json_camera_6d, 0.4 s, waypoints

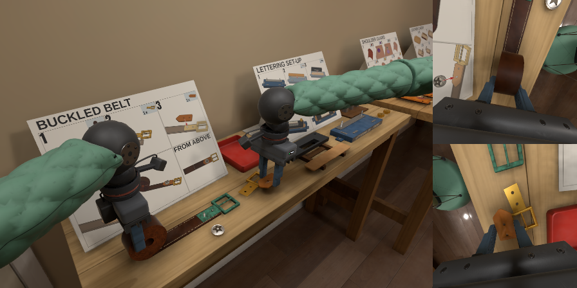R 146 92 695, 2 87 49, -62 -37 69, 37. L -164 187 509, 2 87 49, 62 38 -69, 38. Camera 470, -2 -87 -50
{"right": {"position": [0.146, 0.092, 0.695], "rotation": [-0.782, 0.321, -0.534, -0.623, -0.373, 0.688], "gripper": 0.037}, "left": {"position": [-0.164, 0.187, 0.509], "rotation": [0.787, -0.317, 0.530, 0.617, 0.377, -0.691], "gripper": 0.038}}

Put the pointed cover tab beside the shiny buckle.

{"right": {"position": [0.166, 0.087, 0.706], "rotation": [-0.783, 0.326, -0.530, -0.622, -0.374, 0.688], "gripper": 0.027}, "left": {"position": [-0.165, 0.187, 0.509], "rotation": [0.786, -0.320, 0.529, 0.618, 0.376, -0.691], "gripper": 0.000}}
